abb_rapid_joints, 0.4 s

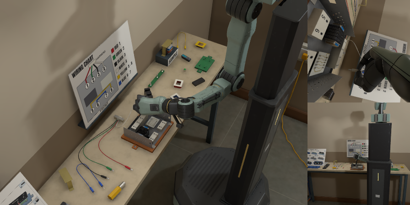R joints -83 -8 114 -69 -84 0, 358 307 129, 75 -51 -44, 58 81 6, 0, tips 22 43 129, 25 64 131, 8 53 80, -13 51 71. Torso joints 725. Base. Camera -427 1306 1472, 40 -56 -73, -81 -59 0
MoveAbsJ [-82.6,-7.9,113.9,-69.1,-83.6,-0.1], vmax, fine, tool0;
g_MoveTo 0.0;
Set_thumb [21.9,43.3,128.9];
Set_index [25.5,64.4,131.3];
Set_middle [8.1,52.6,80.1];
Set_ring [-13.4,50.6,70.8];
Set_torso [725.3];
Set_base [0.0,0.0,0.0];

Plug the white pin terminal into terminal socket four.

MoveAbsJ [-78.5,-8.9,117.8,-59.6,-82.0,1.9], vmax, fine, tool0;
Set_thumb [22.7,46.7,127.6];
Set_index [25.9,61.2,129.7];
Set_middle [8.1,52.6,80.2];
Set_ring [-13.4,50.5,70.9];
Set_base [0.1,0.0,0.0];
